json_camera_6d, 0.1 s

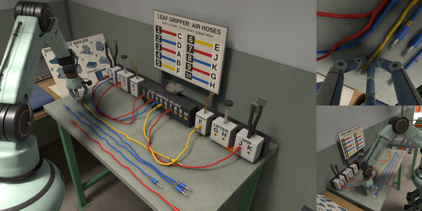R -415 -30 1392, 11 79 60, -74 47 -49, 6, tips 0 -15 145, 6 7 142, -5 7 142. Base. Camera 752, 0 -84 -54
{"arm": {"position": [-0.415, -0.030, 1.392], "rotation": [0.667, 0.391, -0.634, -0.737, 0.467, -0.488], "gripper": 0.006, "thumb": [0.000, -0.015, 0.145], "index": [0.006, 0.007, 0.142], "middle": [-0.005, 0.007, 0.142]}, "base": [0.000, 0.000, 0.000]}

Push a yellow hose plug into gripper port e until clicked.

{"arm": {"position": [-0.417, -0.070, 1.368], "rotation": [0.661, 0.427, -0.618, -0.743, 0.488, -0.458], "gripper": 0.000, "thumb": [0.000, -0.002, 0.139], "index": [-0.002, -0.001, 0.136], "middle": [0.003, -0.002, 0.136]}, "base": [0.000, 0.000, 0.000]}
